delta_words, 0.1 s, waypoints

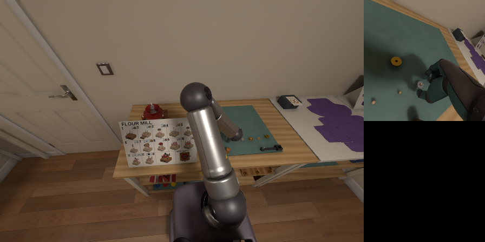R 331 719 450, 0 100 0, 64 0 77, 18, tips 15 23 125, 15 70 125, 6 43 74, -10 40 66, -21 39 60. Base. Camera 759, 0 76 65, 100 0 0

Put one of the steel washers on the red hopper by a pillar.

R down 9 tipaway 0t500501499i500500500m500500501r500500499l501499500 B500500500
